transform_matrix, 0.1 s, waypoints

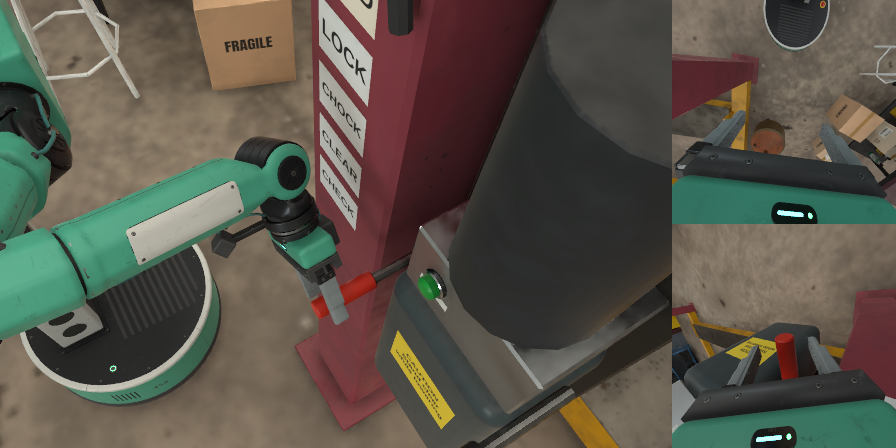R 354 -652 1210, 2 -57 -82, -5 82 -57, 70. L 502 -24 1378, 0 0 -100, 0 100 0, 110. Camera 203 -907 1969, 26 40 -88, 86 -51 2
right matrix: -0.999 -0.049 0.019 0.354 -0.051 0.820 -0.570 -0.652 0.012 -0.570 -0.821 1.210; gripper: 0.070
left matrix: -1.000 0.000 -0.002 0.502 0.000 1.000 0.003 -0.024 0.002 0.003 -1.000 1.378; gripper: 0.110

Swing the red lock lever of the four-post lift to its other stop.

right matrix: -0.999 -0.040 0.024 0.347 -0.047 0.819 -0.571 -0.625 0.003 -0.572 -0.820 1.240; gripper: 0.069
left matrix: -1.000 0.000 -0.001 0.501 0.000 1.000 0.001 -0.022 0.001 0.001 -1.000 1.378
